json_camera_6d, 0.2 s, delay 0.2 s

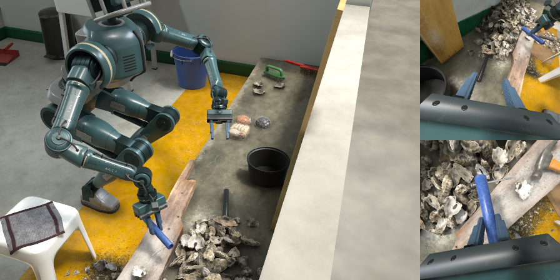R -194 320 1560, 17 92 35, -78 34 -52, 23. L 43 -15 1897, 2 94 -34, -100 0 -4, 55. Camera 1453, 2 -83 -55
{"right": {"position": [-0.194, 0.320, 1.560], "rotation": [0.601, 0.185, -0.777, -0.781, 0.343, -0.522], "gripper": 0.023}, "left": {"position": [0.043, -0.015, 1.897], "rotation": [0.037, -0.339, -0.940, -0.999, 0.003, -0.040], "gripper": 0.055}}

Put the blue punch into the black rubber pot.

{"right": {"position": [-0.121, 0.256, 1.625], "rotation": [0.377, 0.428, -0.821, -0.925, 0.214, -0.314], "gripper": 0.000}, "left": {"position": [0.044, -0.015, 1.897], "rotation": [0.037, -0.339, -0.940, -0.999, 0.003, -0.040], "gripper": 0.055}}
